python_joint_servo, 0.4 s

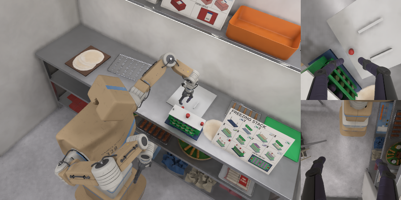R joints 136 -1 -103 107 -62 39 113, 284 -34 242, 0 0 -100, 0 100 0, 126, tips 0 -74 146, 0 74 147. L joints -9 114 -23 90 -56 24 -27, 241 639 95, 0 -1 -100, 51 86 -1, 36, tips 0 27 146, 0 -26 146. Torso joints 531. Base. Camera 466 -457 1414, -27 57 -78, 85 52 9
right.servo_j([2.379, -0.020, -1.796, 1.859, -1.075, 0.688, 1.966])
right.gripper.move(0.126)
right.move_thumb(0.000, -0.074, 0.146)
right.move_index(0.000, 0.074, 0.147)
left.servo_j([-0.156, 1.989, -0.401, 1.567, -0.985, 0.417, -0.467])
left.gripper.move(0.036)
left.move_thumb(0.000, 0.027, 0.146)
left.move_index(0.000, -0.026, 0.146)
torso.move(0.531)
base.move(0.000, 0.000, 0.000)

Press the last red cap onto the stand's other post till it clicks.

right.servo_j([2.380, -0.021, -1.795, 1.861, -1.076, 0.688, 1.968])
left.servo_j([-0.198, 1.944, -0.387, 1.562, -0.957, 0.366, -0.455])
